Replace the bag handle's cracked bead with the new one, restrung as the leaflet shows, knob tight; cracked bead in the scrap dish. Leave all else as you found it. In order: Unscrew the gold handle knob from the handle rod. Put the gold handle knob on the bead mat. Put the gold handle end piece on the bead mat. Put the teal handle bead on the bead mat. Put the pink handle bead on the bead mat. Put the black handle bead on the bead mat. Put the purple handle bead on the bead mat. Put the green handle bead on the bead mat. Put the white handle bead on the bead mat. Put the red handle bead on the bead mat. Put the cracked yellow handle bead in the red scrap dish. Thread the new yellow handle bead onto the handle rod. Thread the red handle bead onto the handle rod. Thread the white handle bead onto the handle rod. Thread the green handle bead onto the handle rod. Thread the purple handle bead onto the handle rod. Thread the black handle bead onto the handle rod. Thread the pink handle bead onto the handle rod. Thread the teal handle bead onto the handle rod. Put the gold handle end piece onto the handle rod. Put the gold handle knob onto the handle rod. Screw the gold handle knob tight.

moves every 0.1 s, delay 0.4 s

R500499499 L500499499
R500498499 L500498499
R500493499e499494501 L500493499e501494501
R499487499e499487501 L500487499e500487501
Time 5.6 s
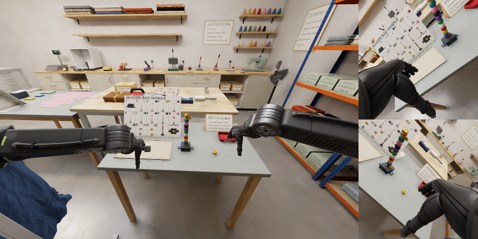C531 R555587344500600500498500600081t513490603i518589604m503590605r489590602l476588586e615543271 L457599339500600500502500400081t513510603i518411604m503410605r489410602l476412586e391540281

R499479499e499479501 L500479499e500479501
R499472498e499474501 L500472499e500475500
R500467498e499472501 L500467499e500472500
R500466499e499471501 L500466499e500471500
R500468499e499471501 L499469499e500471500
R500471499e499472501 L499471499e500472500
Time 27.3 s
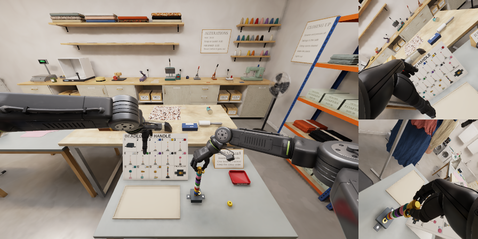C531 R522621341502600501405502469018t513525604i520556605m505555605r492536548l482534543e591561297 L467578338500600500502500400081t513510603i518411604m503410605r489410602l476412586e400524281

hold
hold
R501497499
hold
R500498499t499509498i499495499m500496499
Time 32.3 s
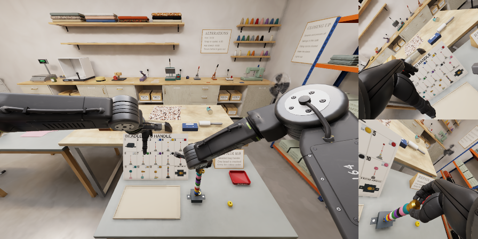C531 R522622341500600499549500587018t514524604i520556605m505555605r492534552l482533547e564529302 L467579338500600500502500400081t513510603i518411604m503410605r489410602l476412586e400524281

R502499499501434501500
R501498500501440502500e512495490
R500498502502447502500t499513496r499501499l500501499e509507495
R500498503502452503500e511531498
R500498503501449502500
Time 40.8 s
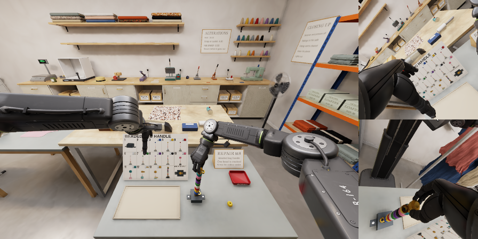C531 R522621341499600500432499427018t512523604i520554606m506554606r491536547l482535543e579559303 L467579338500600500502500400081t513510603i518411604m503410605r489410602l476412586e400524281

R500500499500543500500t500499500i500501500m501502500
R501500499500560500500t500498500i500502500e541485478
R502499498500567501500t501498500i500503500m500502500
R501499498500568501500t501495500i500506500m500506500r500500501l500499502
R500499498500565502500t500497500r500499503l501498503e523468480
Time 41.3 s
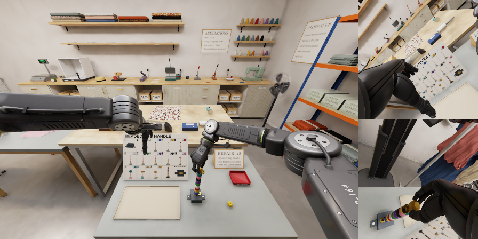C531 R522621341501600500424500435021t512521605i521555606m506555606r491536547l482535543e580558303 L467579338500600500502500400081t513510603i518411604m503410605r489410602l476412586e400523281

R499498498501555502500t500498500r500497504l501498505e509465487
R498497498501543502500i499501499m499501499r500499505l500500503
R497498498501533502500l500500502
R498498498500527501500r500500503l500500501e471453502
R500499497500525501500r500500502l500500501e474463502
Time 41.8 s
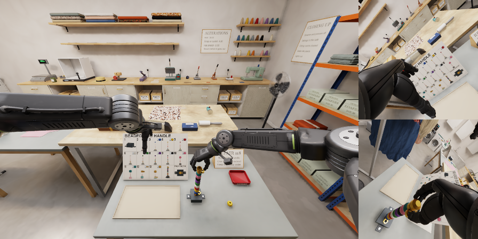C531 R522622342502600500402502518032t512517605i521561606m506561606r491535549l482534545e594549294 L467578338500600500502500400081t513510603i518411604m503410605r489410602l476412586e400524281

R500499496499526500500r500500502l500500501e493490500
R499500495499538500500l500500501e520531499
R500499498500553500500e525552502
R502497503503565501500l501500501
R502496505504571501500
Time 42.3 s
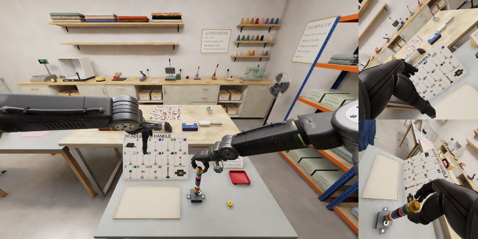C531 R522622341501600500420501560032t512517605i520562605m505562605r492534554l482533548e589532293 L467578338500600500502500400081t513510603i518411604m503410605r489410602l476412586e400524281

R500496503503572500500e465513524
R498498500502572500500e446492527
R498498499501571499500e430472525
R499499498501571498500e419464520
R501498498500571498500e414461512
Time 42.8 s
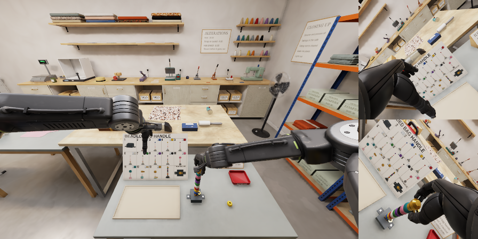C531 R522622341500600498483502599032t512517605i520562605m505562605r492534555l482533550e592545295 L467578338500600500502500400081t513510603i518411604m503410605r489410602l476412586e399524281

R501498499500568498500e422471506
R500497499501550498500
hold
R500498499500512499500
hold
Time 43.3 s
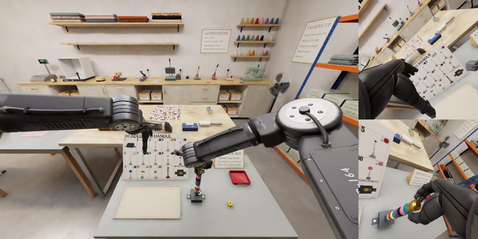C531 R522622341499600499573502568032t512517605i520562605m505562605r492534555l482533550e568537304 L467579338500600500502500400081t513510603i518411604m503410605r489410602l476412586e400524281

hold
hold
R501499498500499500500t500506500i500496500m500495500
R501499498500498500500i500490500m500490500
R501499499t500505500m500495500
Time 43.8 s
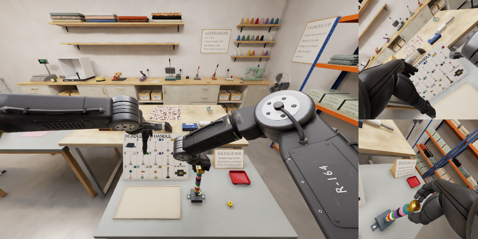C531 R522621341500600500592500539032t512517605i520562605m505562605r492534555l482533550e554533304 L467579338500600500502500400081t513510603i518411604m503410605r489410602l476412586e400524281

Rt500505500i500496500m500495500
Rt501505499i500501500m500499500
R500500499500496500500t501510497i499498499m500497498r500500498l500500499
R500499499500479500500t501513496i499495498m500495497l500500498e507492496
R501499499500458500500i499494498m500494497r500500497
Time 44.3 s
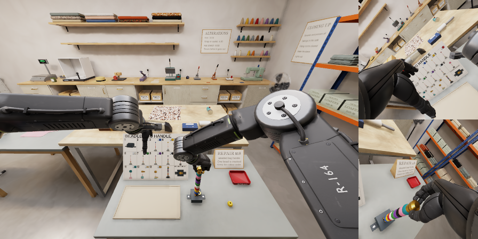C531 R522621341500600500591500541021t512521605i520555605m505555605r492534555l482533550e555532304 L467579338500600500502500400081t513510603i518411604m503410605r489410602l476412586e400524281

R501499498500442501500i499492498m500493498l501500498
R501499497500434501500t500513496r500500498l501500498e554500490
R500499496500430501500t500514496i499492498m500493498r500500498e574520489
R500499497500429501500r500500498l500500498e586539485
R501498499501429501500r500500498e585547479
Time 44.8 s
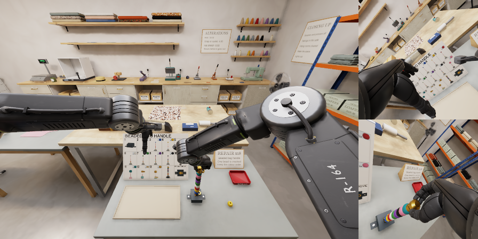C531 R522621341500600500577500564019t513524604i520556605m505554605r492534553l482533548e557530303 L467578338500600500502500400081t513510603i518411604m503410605r489410602l476412586e400524281

R502498500502430501500e572543475
R503498499502431501500t499514496r500501498l500501498e555533475
R502499498501433501500
R501498499501439502500e516503489
R500498502502445502500e512514494
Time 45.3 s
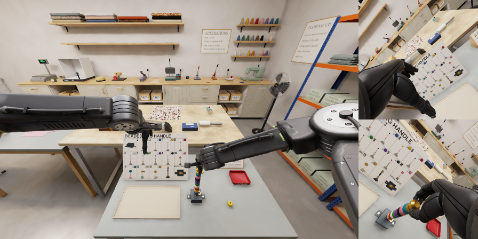C531 R521621341501600498482502598018t513524604i520555605m505553605r492534550l482533545e589541296 L467578338500600500502500400081t513510603i518411604m503410605r489410602l476412586e400524281

R500498504502450503500r500501499l500501499e511535498
R500498503501446502500e507547502
R500498500500439502500
R500497498499433502500
R499497497499430503500
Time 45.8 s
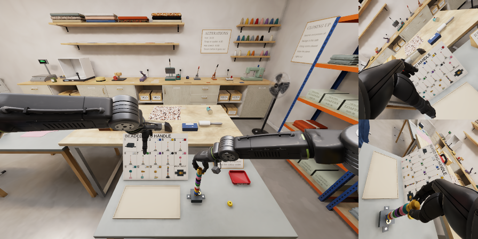C531 R522621341502600499418502558018t513523604i520555605m505553605r492535548l482534543e597544292 L467578338500600500502500400081t513510603i518411604m503410605r489410602l476412586e400524281

R498497497499429502500e455516528
R497498497499430502500e444497532
R498497498499446501500e451486526
R499497499500468500500
R500497499500486500500
